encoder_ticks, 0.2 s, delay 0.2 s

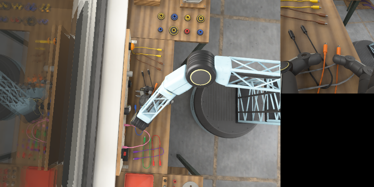R joints 11 95 40 68 98 -90 72, 697 -34 33, -32 -68 -66, -94 32 12, 23, tips 0 -25 158, 30 125 157, 0 22 161, -30 125 157. Torso joints 802. Base. Camera 793 118 1467, 0 -9 -100, -100 -3 1
2173,3124,2498,2821,3163,1026,2862,23,0,-25,158,30,125,157,0,22,161,-30,125,157,802,0,0,2048

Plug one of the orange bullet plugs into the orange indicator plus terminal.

2244,3113,2519,2867,3167,1104,2902,24,0,-24,158,30,124,157,0,22,161,-30,124,157,802,0,0,2048
